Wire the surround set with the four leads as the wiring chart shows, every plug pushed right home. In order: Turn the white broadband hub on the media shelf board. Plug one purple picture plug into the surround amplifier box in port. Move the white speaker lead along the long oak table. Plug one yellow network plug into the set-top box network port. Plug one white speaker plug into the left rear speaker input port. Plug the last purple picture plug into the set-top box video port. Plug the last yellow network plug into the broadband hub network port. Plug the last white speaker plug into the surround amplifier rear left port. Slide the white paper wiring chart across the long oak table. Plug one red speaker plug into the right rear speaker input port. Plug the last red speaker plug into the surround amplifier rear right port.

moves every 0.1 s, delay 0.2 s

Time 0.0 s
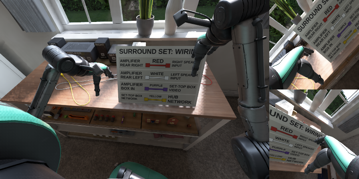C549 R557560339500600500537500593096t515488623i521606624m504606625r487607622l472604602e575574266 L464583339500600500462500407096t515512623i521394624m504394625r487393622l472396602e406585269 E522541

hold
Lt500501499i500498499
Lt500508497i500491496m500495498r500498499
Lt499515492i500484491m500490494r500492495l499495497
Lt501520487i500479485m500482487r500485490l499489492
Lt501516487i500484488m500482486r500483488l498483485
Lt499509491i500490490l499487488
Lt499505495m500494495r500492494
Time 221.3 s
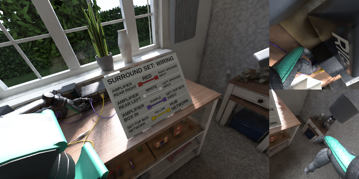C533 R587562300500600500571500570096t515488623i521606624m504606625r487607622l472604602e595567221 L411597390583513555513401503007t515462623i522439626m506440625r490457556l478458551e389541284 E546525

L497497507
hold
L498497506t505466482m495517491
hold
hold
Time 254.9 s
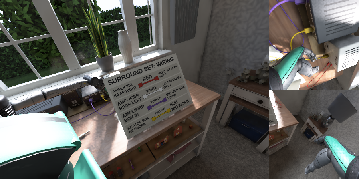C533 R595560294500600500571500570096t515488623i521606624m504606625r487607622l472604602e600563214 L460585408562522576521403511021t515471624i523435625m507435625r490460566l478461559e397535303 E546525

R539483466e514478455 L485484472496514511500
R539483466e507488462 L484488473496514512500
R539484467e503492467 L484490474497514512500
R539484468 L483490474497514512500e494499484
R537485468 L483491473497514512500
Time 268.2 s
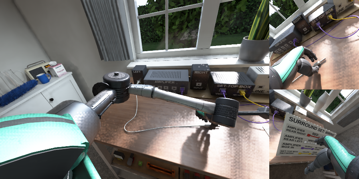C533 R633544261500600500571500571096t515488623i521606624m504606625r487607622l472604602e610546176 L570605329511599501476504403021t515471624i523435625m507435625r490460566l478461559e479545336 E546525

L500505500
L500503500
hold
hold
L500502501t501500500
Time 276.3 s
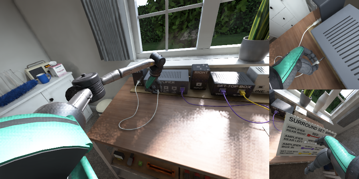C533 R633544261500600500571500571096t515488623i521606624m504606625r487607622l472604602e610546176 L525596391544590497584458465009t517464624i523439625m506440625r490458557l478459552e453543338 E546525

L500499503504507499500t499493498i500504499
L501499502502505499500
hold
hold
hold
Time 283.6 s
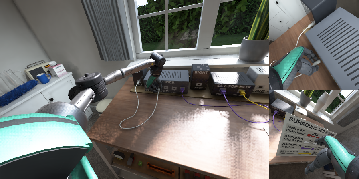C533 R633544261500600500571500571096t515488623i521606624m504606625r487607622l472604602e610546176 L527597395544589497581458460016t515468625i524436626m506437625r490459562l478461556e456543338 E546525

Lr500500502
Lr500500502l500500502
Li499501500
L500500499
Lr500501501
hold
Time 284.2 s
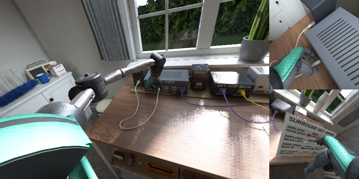C533 R633544261500600500571500571096t515488623i521606624m504606625r487607622l472604602e610546176 L527597395545589497581458460019t515470625i523436626m506436625r490459565l478461559e456543338 E546525

L500500500
hold
L500500500
Lt500499500i500502500m500501500
Lt500495499i500504499m500503499r500500499
Lt500498500m500503500r501500500
Lt500495499i500503499m500502499r501500500
Lt501485495i499508497m499506497r500500498l501500498
Lt503475490i498513496m499511495r499500497
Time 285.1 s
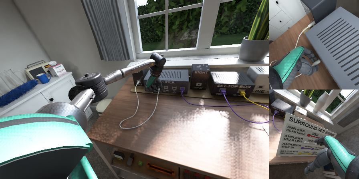C533 R633544261500600500571500571096t515488623i521606624m504606625r487607622l472604602e610546176 L527597395545589497581458460014t515467624i523439625m506438625r490460566l478461559e456544338 E546525

Lt504471486i497517493m499513493l501500497
Lt504469484i497519492m499514493r500500497
Lt503471486m500513494r500500497l501500498
L500500500t502477490i498517494m501509496r500500497l500500498
Lt503473487i497518493m500510495r500500497l500500498
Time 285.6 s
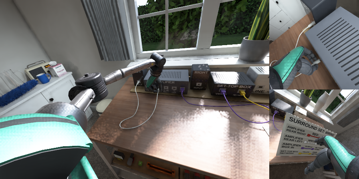C533 R633544261500600500571500571096t515488623i521606624m504606625r487607622l472604602e610546176 L527597395545589497581458460006t516463623i523440625m505443623r490460562l479461556e456544338 E546525

Lt503469484i497520492m499512494l500500498
Lt503467483i497521491m499513494r500499498l500499498
Lr500499498
Ll500499498
Lt504465481m500515492r500499499
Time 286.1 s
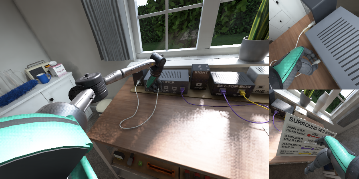C533 R633544261500600500571500571096t515488623i521606624m504606625r487607622l472604602e610546176 L527597395544590497581458460006t516463623i525440625m505443623r490460558l479460553e456544338 E546525

L501500501
L502500503
L502500504r499499499l500499500
L503500506
L503500507
L504500507
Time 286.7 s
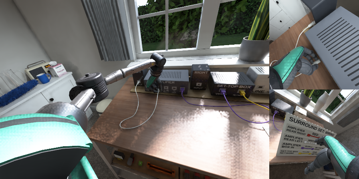C533 R633544261500600500571500571096t515488623i521606624m504606625r487607622l472604602e610546176 L527597396544590496582458460005t516463623i526441625m503445623r490458557l478459551e457544338 E546525

L504499508
L504499508
L504499508
L503499507
L503499507
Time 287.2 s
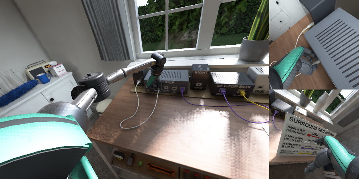C533 R633544261500600500571500571096t515488623i521606624m504606625r487607622l472604602e610546176 L528597397544590496582458460005t515463623i526441625m503445623r490458556l478458551e459544339 E546525

L503499507
L502499507
L502500507
L503500506
hold
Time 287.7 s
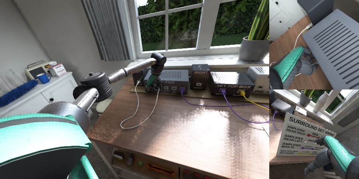C533 R633544261500600500571500571096t515488623i521606624m504606625r487607622l472604602e610546176 L528597399544590496582458460005t515464623i525441625m503445623r490458556l478458551e460544339 E546525

hold
L503500506
L503499507
hold
L503500508
hold
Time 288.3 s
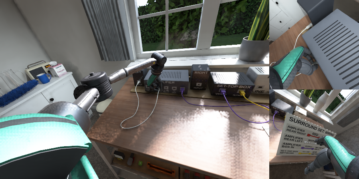C533 R633544261500600500571500570096t515488623i521606624m504606625r487607622l472604602e610546177 L528597399544590496582458460005t515463623i525441625m503445623r490458556l478458551e461544339 E546525

hold
hold
L503499505
L502499503
L500500501
L499500498
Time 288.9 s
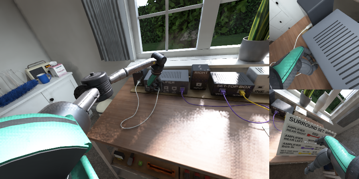C533 R633544261500600500571500570096t515488623i521606624m504606625r487607622l472604602e610546177 L528597399544590496582458460005t514463623i525441625m503445623r490458556l478458551e461544339 E546525

L499499498
Lt504465482i494520492r500499500
L500499499t503472488i495516494m502511495r500500501l500501501
Lt500490497i498506498m502502499r500501506l500501503
Lt499507501i501496500m501492502l501502507
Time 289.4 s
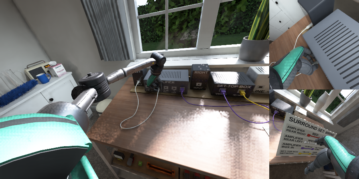C533 R633544261500600500571500571096t515488623i521606624m504606625r487607622l472604602e610546176 L528597398545589497581458460005t516463623i525440625m503445623r490458556l478458551e458543338 E546525

Lt498508501i500495500m501490502r500501507l501501504
Lt498509501i500495500m501490502r500501505
Lt499504501i500498500m501496501l500500502
Lt500501500
L499499500m500501500
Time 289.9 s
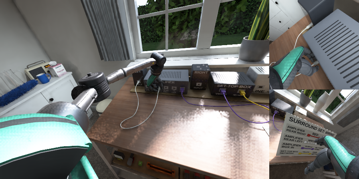C533 R633544261500600500571500571096t515488623i521606624m504606625r487607622l472604602e610546176 L528597398545589497581458460021t515471625i524435626m506435625r490460565l478460557e458543338 E546525

L497495500l501500501
L495490498
L492487492e486492500
L489486484
L487487476
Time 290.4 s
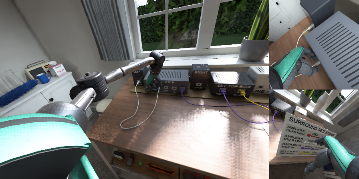C533 R633544261500600500571500571096t515488623i521606624m504606625r487607622l472604602e610546176 L526594397545589497581458459022t515472625i524435626m506434626r490460566l479461559e455542338 E546525

L487489471
L486490469
L486490470
L489492475
L492494482
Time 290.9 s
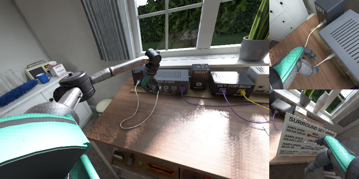C533 R633544261500600500571500571096t515488623i521606624m504606625r487607622l472604602e610546176 L519588382545589497581458459022t515472625i524435626m506434626r490460566l479461559e441539336 E546525

L496497490
hold
hold
hold
hold
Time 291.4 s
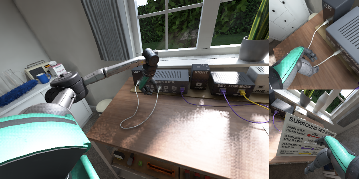C533 R633544261500600500571500571096t515488623i521606624m504606625r487607622l472604602e610546176 L516586377545589497581458460022t515472625i524435626m506434626r490460566l479461559e438539335 E546525

Ri501500500r500492501l500499501
Ri502500500m501500500r500462496l502480507
Ri502500500m502500500r502438471l505448498
Rr502449450l507439471
Rr503477453l505462452
Rl502489465
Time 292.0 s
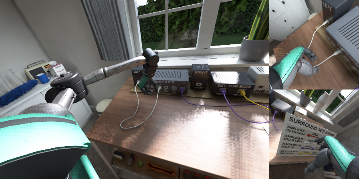C533 R633544261500600500571500571096t515488623i523605624m505606625r488551604l475563606e610546176 L516586377545589496581458460022t515472625i524435626m506434626r490460566l479461559e438539335 E546525

Rl500501484
Rr500500498
R503498497500501500500t500505501i500494501m500495500r500500499l500500497 L500497498
R507494493500503500500 L499492494499500499500
R515488485501507500500t500509501i500491501m500491500 L498485488498500496500
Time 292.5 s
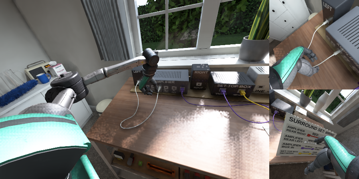C533 R633544261500600500571500571096t515488623i523606624m506606625r490540567l479539561e610546176 L516586377545589496581458460022t515472625i524435626m506434626r490460566l479461559e438539335 E546525

R524482477501510500500t500512500i501489500m500488500 L497477481496501494500
R531478471501513500500t500513500i501489500m500488500 L496473473495501493500
R534477468501514499500t500512500i500489500m500488500 L496474467494501491500
R535481466501515499500t500512500i500488500m500488500 L495478464492501490500
R536486466501515500500t500513500i500489500m500488500 L495482463492501490500
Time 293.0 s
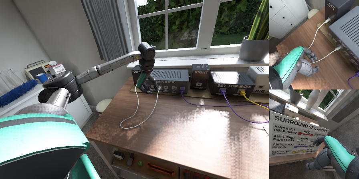C533 R642537252500600501580499560072t515503624i524590625m506591625r490540567l478539560e610543173 L516577369551586492578450461022t515472625i524435626m506434626r490460566l479461559e432537333 E546525

R538491465501514500500t500511500i500488500m500488500 L496486468493500491500
R539494464501514499500t500510500i500487500m500488500 L497490477495500494500
R539495464501515499500t500509500i500494500m501490500 L499494487497501496500
R539495465501515499500t500504500i500495500m501495500e498493493
R538496465501515499500t500503500m500497500e499492495
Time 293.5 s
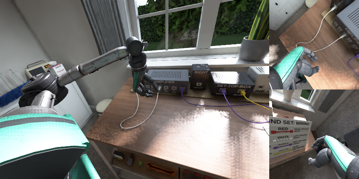C533 R664530232501600504594498534032t515522624i524569626m506570625r490540567l478539560e609539168 L514568351564575482568434468022t515472625i524435626m506435626r490460566l479461559e421534328 E546525

R538497464501515499500t500502499i500497499m500498499e500492498 L500500500499500500500
R538502465500514499500t501510497i499494498m499494498r500500498l501500498
R537507466500514499500t500501500i500499500m500499500r500500499l501500500
R536511467501514499500t500506499i500497499m500497499r500500498l500500499
R534514468501514499500t501511497i499495498m500495498r500500497l500500498
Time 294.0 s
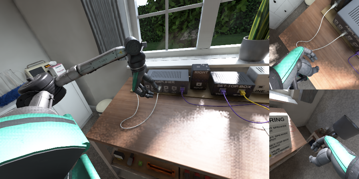C533 R683528215502600506599498510019t515529623i524564625m506564624r490540566l479539559e609535167 L514568350565574481567433468022t515472625i524435626m506435626r490460566l479461559e421534327 E546525

R529513474500512499500t500498501i500502501m500502501r500500501l500500501
R520510482500508499500t499493502
R511505491500505499500m500505502
R505502496
R501500500i500501500
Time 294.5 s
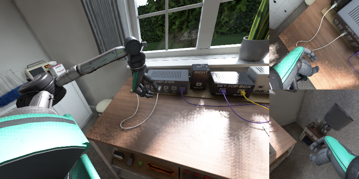C533 R699535200503600507599498488019t515530624i524564626m506564625r490540566l479539559e609534169 L514568350565574481567433468022t515472625i524435626m506435626r490460566l479461559e421534327 E546525

hold
hold
B500498502
B501493507
B501485514
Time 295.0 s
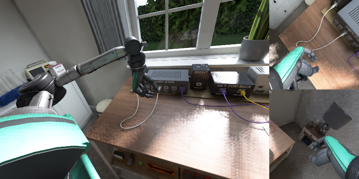C533 R700535200504600506599497487022t515528624i524565626m506565625r490540566l479539560e610534169 L514568350565574481567433468022t515472625i524435626m506435626r490460566l479461559e421534327 E546525

L501499499 B502477522
B503469529
B505462536
B506455542
B507449548
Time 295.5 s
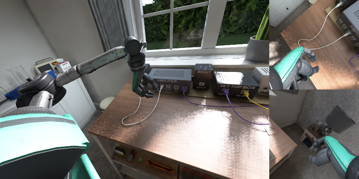C533 R700535200504600506599497487022t515528624i524565626m506565625r490540566l479539560e610534169 L514568350565574481567433468022t515472625i524435626m506435626r490460566l479461559e421534327 E546525

B507444553
B508440558
B509436561
B510434563
B510432564
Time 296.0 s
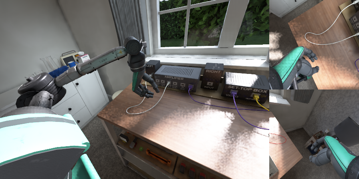C533 R700535200504600506599497487022t515528624i524565626m506565625r490540566l479539560e610534170 L514568350565574481567433468022t515472625i524435626m506435626r490460566l479461559e421534328 E546525

B510432565
B509432565
B509434564
B509436561
B509439557
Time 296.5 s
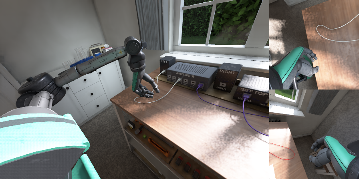C533 R700535200504600506599497487022t515528624i524565626m506565625r490540566l479539560e613534170 L514568350565574481567433468022t515472625i524435626m506435626r490460566l479461559e421534324 E546525

B508443554
B507449549
B505455543
B504461537
B503468530
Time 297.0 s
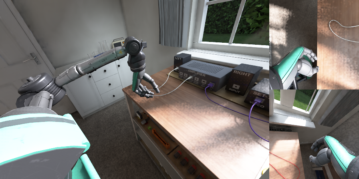C533 R700536200504600507599497487022t515528624i524565626m506565625r490540566l479539560e609534170 L514568350565574481567433468022t515472625i524435626m506435626r490460566l479461559e420534328 E546525

B503476523
B502484515
B501492508
B499496504
B496495506
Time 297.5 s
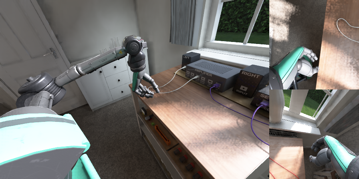C533 R700536200504600506599497487022t515528624i524565626m506565625r490540566l479539560e609534170 L514568350565574481567433468022t515472625i524435626m506435626r490460566l479461559e420534327 E546525

B492491511
B488486516
B485482521
B482478526
B479474532
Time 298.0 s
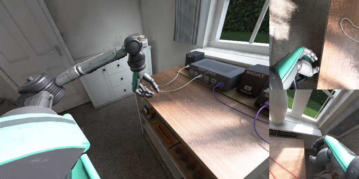C534 R700535200504600506599497487022t515528624i524565626m506565625r490540566l479539560e609534169 L514568350565574481567433468022t515472625i524435626m506435626r490460566l479461559e421534327 E546525

B476469536
B474466540
B472463544
B469460547
B467458550
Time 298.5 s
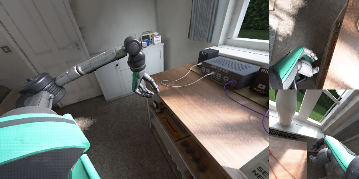C533 R700535200504600506599497487022t515528624i524565626m506565625r490540566l479539560e610534169 L514568350565574481567433468022t515472625i524435626m506435626r490460566l479461559e421534327 E546525

B467456552
B466455553
B465454554
B465453554
B465453554
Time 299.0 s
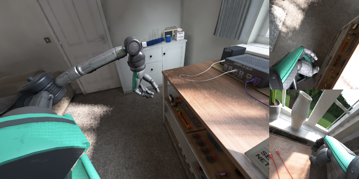C533 R700535200504600506599497487022t515528624i524565626m506565625r490540566l479539560e610534169 L514568350565574481567433468022t515472625i524435626m506435626r490460566l479461559e421534327 E546525

B465454554
B466456553
B467457550
B469459548
B471461545
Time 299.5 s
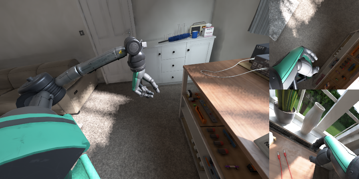C533 R700535200504600506599497487022t515528624i524565626m506565625r490540566l479539560e610534170 L514568350565574481567433468022t515472625i524435626m506435626r490460566l479461559e421534328 E546525

B473465542
B475468538
B478472534
B481476529
B484480524
